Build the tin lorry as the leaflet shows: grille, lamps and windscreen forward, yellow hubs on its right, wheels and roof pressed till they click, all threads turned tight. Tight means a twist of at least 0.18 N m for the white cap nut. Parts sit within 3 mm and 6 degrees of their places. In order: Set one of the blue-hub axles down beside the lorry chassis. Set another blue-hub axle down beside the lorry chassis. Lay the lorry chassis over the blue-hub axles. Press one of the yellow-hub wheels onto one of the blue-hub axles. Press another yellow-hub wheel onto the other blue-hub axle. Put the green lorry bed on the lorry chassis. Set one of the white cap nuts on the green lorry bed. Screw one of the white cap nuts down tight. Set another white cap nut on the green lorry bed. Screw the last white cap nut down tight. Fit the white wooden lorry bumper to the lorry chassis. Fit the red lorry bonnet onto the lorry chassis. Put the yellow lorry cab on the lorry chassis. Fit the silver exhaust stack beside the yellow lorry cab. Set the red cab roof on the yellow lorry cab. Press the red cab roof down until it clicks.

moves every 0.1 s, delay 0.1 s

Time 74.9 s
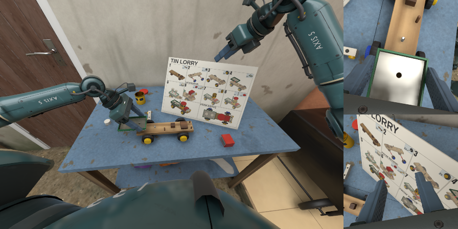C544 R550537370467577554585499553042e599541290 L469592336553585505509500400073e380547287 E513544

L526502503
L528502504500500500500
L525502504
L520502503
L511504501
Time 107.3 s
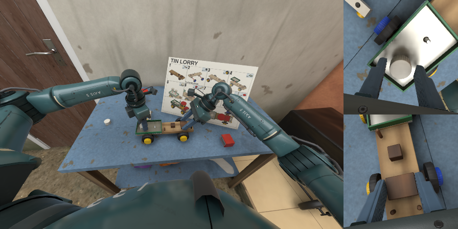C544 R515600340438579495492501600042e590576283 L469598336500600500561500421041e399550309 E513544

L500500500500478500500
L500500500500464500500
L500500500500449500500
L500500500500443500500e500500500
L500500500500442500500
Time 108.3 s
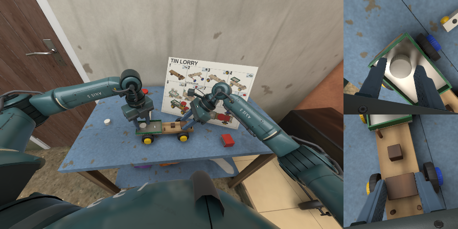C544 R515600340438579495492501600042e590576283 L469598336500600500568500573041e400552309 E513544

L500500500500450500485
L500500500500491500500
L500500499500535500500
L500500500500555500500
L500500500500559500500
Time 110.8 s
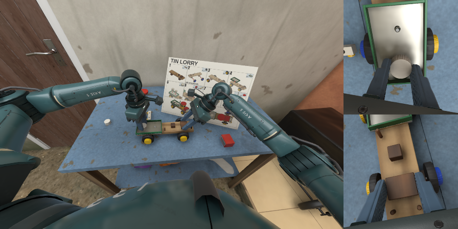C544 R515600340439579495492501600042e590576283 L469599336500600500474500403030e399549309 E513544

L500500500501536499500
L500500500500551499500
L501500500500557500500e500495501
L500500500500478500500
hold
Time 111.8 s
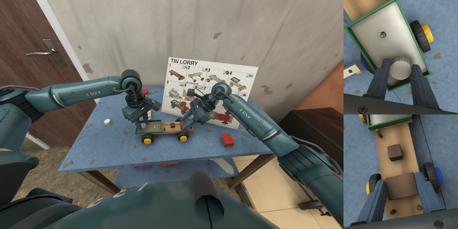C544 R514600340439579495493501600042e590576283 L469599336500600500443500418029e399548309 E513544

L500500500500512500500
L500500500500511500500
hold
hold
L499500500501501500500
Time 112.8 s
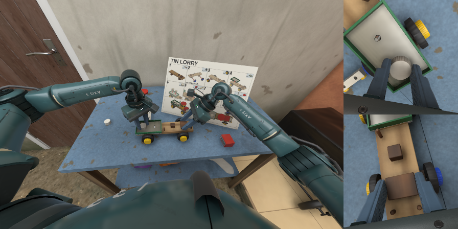C544 R514600340438579495493501600042e590576283 L469599336500600500429500430029e399548309 E513544

L499500500501504500500
hold
hold
L500500500500502500500
L500500500500503500500
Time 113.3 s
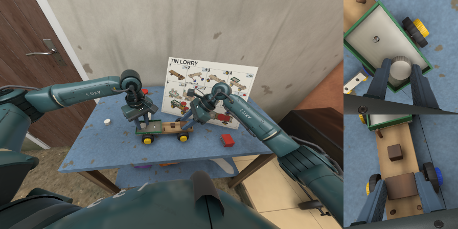C544 R514600340438579495493501600042e590576283 L469599336500600500426500433029e399548309 E513544

L500500500500504500500
L499500500500504500500
hold
hold
L500500500500501500513
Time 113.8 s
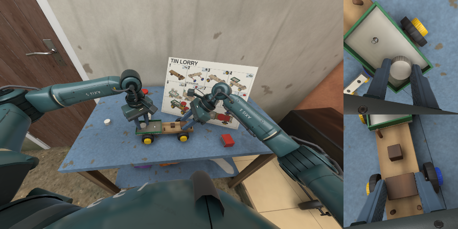C544 R514600340438579495493501600042e590576283 L469599336500600500423500436029e399548309 E513544

hold
hold
hold
L500498500
L500489500
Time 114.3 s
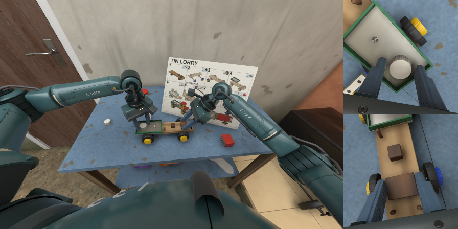C544 R515600340439579495493501600042e590576283 L469599336500600500422500437042e399548309 E513544

L498479500501499500504
L491477503500493500500
L481480507500485500500
L467491513500474500500
L456502517500464500500
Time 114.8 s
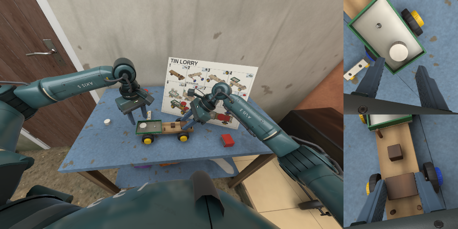C544 R515600340439579495493501600042e590576283 L464589338500600500430500428046e396544308 E513544

L449506519500459500500
L447507520500457500500
L447507520500457500500
L448507520500458501500
L451506518500461501500
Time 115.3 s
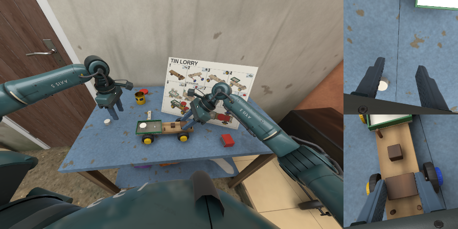C544 R515600340439579495493501600042e590576283 L437591348500600500500500400046e384544295 E513544

L456505516500465500500
L468504512501474500500
L479503508501483500500
L490501504500492501500
L497500502500498501500
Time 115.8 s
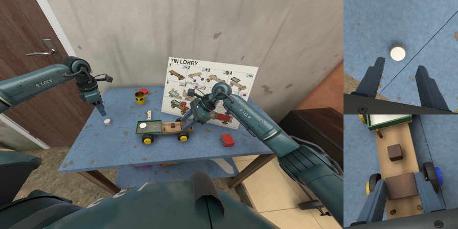C544 R515600340439579495493501600042e590576283 L416594355500600500555500416046e381543289 E513544

hold
L501500500500500500500
hold
L500501499
L500509499
L499517498
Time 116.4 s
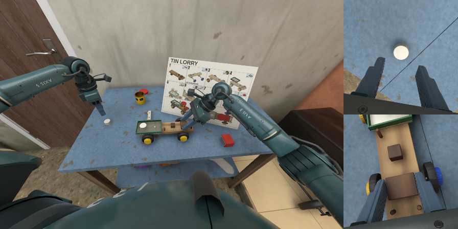C544 R515600340439579495493501600042e590576283 L415595356499600500557501418046e381543290 E513544

L499523498500500499500
L499525498
L499524498
L500521499
L500518500
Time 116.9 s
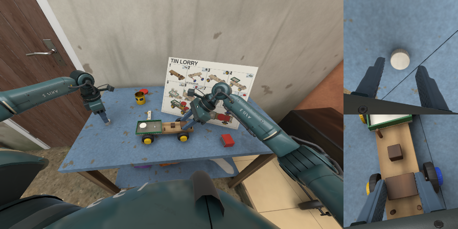C544 R515600340439579495493501600042e590576283 L415607355500600500557500418046e380546289 E513544

L500515500
L500509501
L500503500
hold
L500499500500500500472
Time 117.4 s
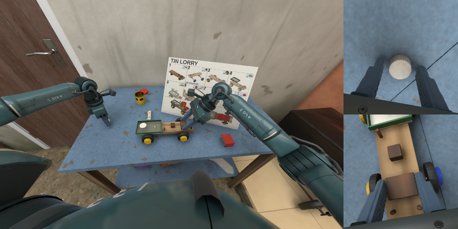C544 R515600340439579495493501600042e590576283 L415613355500600500557500418046e381547289 E513544

hold
hold
hold
hold
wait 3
L501490500
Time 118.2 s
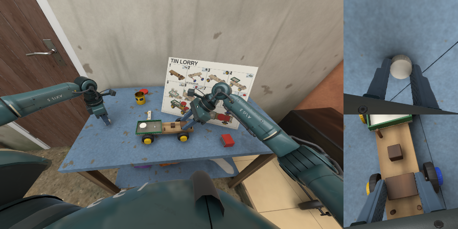C544 R515600340439579495492501600042e590576283 L415612355500600500557500418029e381547289 E513544

L503479499500497500500
L511472496500488500500e500491502
L520468494500478500500
L527467492499471500500
L531469491499468500500
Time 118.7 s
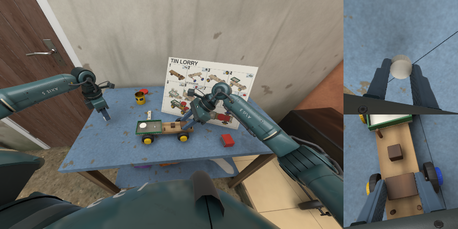C544 R515600340439579495492501600042e590576283 L420601353500600501571500429029e381544289 E513544

L534473491500467500500
L536478490500467500500
L539484489499467499500
L541490488499467499500
L543495487500466500500
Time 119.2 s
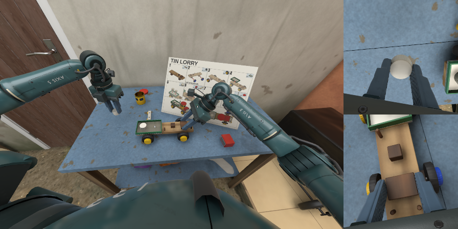C544 R515600340439579495492501600042e590576283 L439587348500600500599500484029e386543297 E513544

L545498487500466500500
L545500487500466500500e522501522
L545501487499467500500e524501522
L545504487499466499500e528504522
L544506487500466499500e528505520
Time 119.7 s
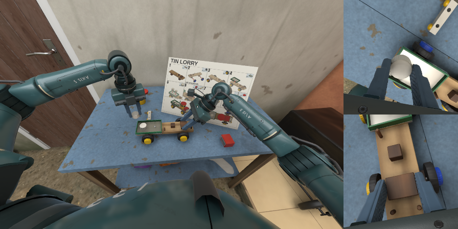C544 R515600340439579495493501600042e590576283 L464586341500600500589500546029e398545309 E513544

L543508487500468500500
L539509489500470500500
L530508491500476500500
L520506494500484499500
L510503497500492499500
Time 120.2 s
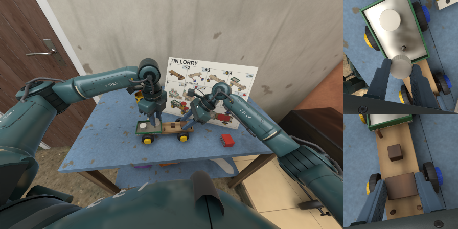C544 R515600340439579495492501600042e590576283 L486590334499600500550500587029e414548318 E513544

L503501499
hold
hold
hold
L493501504
L487503507
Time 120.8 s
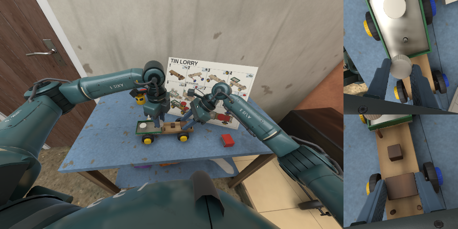C544 R515600340439579495492501600042e590576283 L488591334500600500544500590029e416548319 E513544

L485503508500499501500
L486503507
L491507504
L497510501
L500510500
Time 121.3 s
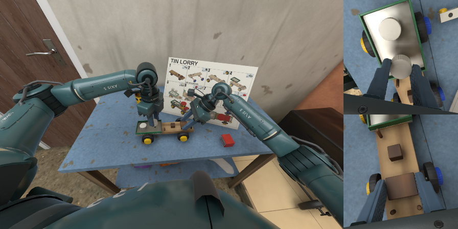C544 R515600340439579495492501600042e590576283 L482594337499600500543500590029e411549317 E513544

L501509500
L501508500
L500507500
hold
hold
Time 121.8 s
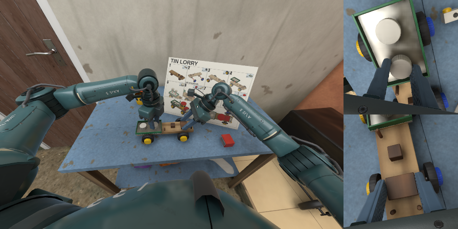C544 R515600340439579495492501600042e590576283 L482598337499600500543500590029e411551316 E513544

L500501500500524500505
L500501500500547500500
L500501500500554500500
L500501500500554500500
L500501500499554500500
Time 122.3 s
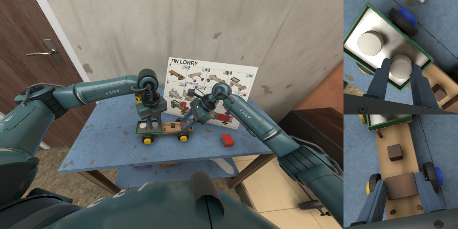C544 R515600340438579495493501600042e590576283 L482598337499600500590500545029e411550316 E513544

L500501501499552500500
L500501501500539500500
L500501500500525500500e501495501
L500500500500519500500
L500500500500518500500
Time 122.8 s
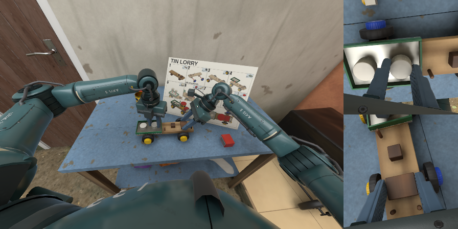C544 R515600340438579495493501600042e590576283 L482598337500600500596500472029e410549317 E513544

L500500500500518500500
L500500500500521500500
L501500500500533500500
L501500500500547500500
L501500500500553500500
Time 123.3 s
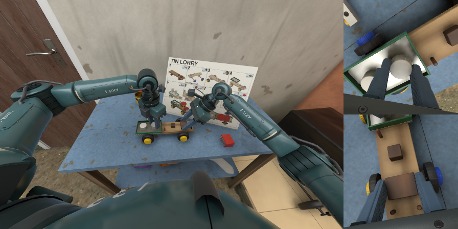C544 R515600340438579495493501600042e590576283 L482598337499600500570500429029e410548317 E513544

L500500500500552500500
L500500500500540500500
L501500500500526500500
L501500500500519500500
L501500500500518500500
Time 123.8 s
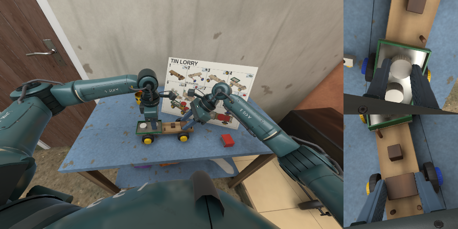C544 R515600340439579495492501600042e590576283 L481598337499600500503500400029e410548317 E513544

L500500500500518500500
L501500500500518500500
L501500500500518500500
L501500499500518500500
L500500499500518500500
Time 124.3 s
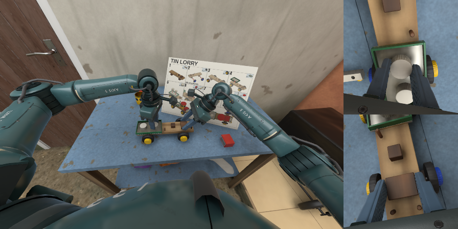C544 R515600340439579495492501600042e590576283 L482598337499600500469500405029e410547317 E513544

L500500500500517500500
L501500500500517500500
L501500500500520500500e501496501
L501500500500534500500
R500500500 L500500500500499500500
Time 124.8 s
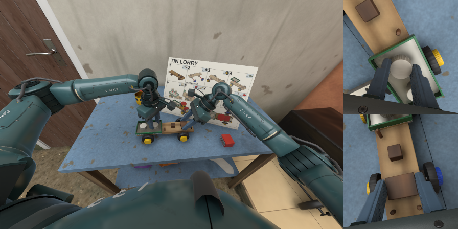C544 R515600340439579495492501600042e590576283 L482598337499600500435499424029e410546317 E513544

hold
hold
hold
hold
L500500500500504500490
L500500500500509500500
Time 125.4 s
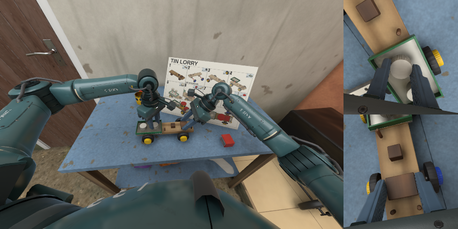C544 R515600340439579495492501600042e590576283 L481598337499600500441500419029e410546317 E513544

L500500500500511500500
L500500500500510500500
hold
L500500500500502500500
hold
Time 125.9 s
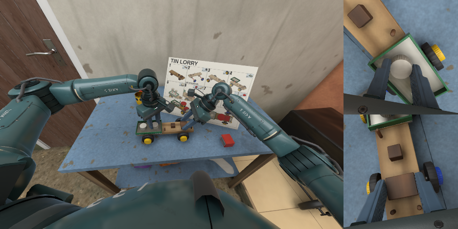C544 R515600340439579495492501600042e590576283 L482598337499600500429500429029e410546317 E513544

hold
L500500500500504500500
L500500500500508500500
L500500500500509500500
L500500500500508500500
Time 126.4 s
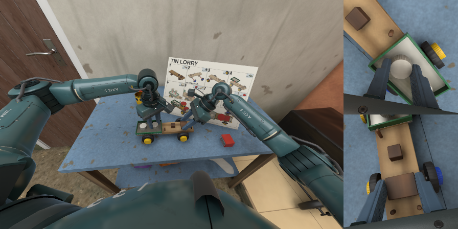C544 R515600340439579495492501600042e590576283 L482598337499600500425500434029e410546317 E513544

L500500500500505500500
hold
hold
L500500500500504500500
L500500500500507500500
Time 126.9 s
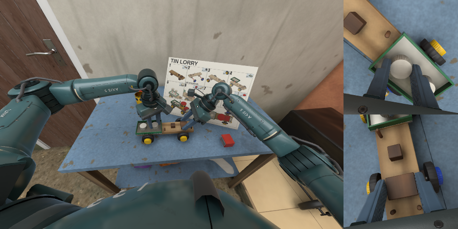C544 R515600340439579495492501600042e590576283 L482598337499600500420500440029e410546317 E513544

L500500500500508500500
L500500500500508500500
L500500500500505500500
hold
hold
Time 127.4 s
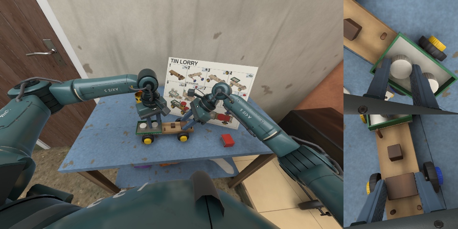C544 R515600340439579495492501600042e590576283 L482598337499600500413500451029e410546317 E513544

L500500500500504500500
L500500500500508500500
L500500500500509500500
L500500500500508500500
L500500500500505500500
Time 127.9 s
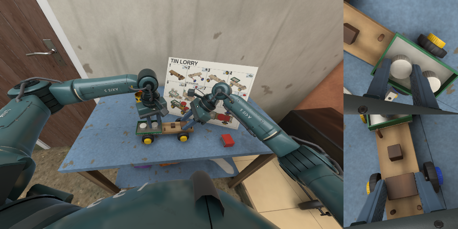C544 R515600340439579495492501600042e590576283 L482598337499600500409500460029e410546317 E513544

hold
hold
L500500500500504500500
L500500500500508500500
L500500500500509501500
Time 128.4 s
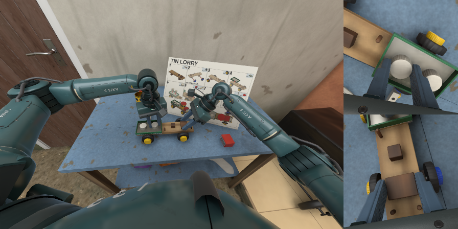C544 R515600340439579495492501600042e590576283 L482598337499600500406500466029e410546317 E513544

L500500500500509501500
hold
hold
hold
L499500499500476500512
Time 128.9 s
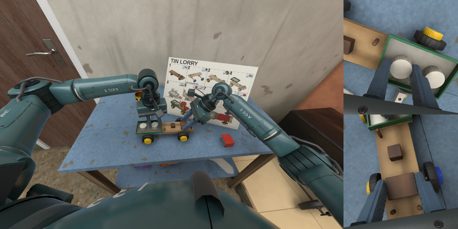C544 R515600340439579495492501600042e590576283 L482598337499600500403499477029e410546317 E513544

L499500499500451500500
L500500500500443500500
L501500501500443500500
L500500500500443500500e500500500
L500500500500443500500
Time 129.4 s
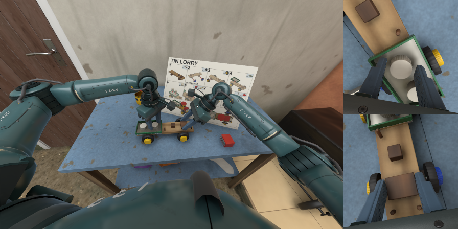C544 R515600340439579495492501600042e590576283 L482598337499600500449500414041e410548317 E513544

L500500500500443500500
L500500500500443500500
L500500500501443500500
L500500500501442500500
L500500500500443500500e500500500
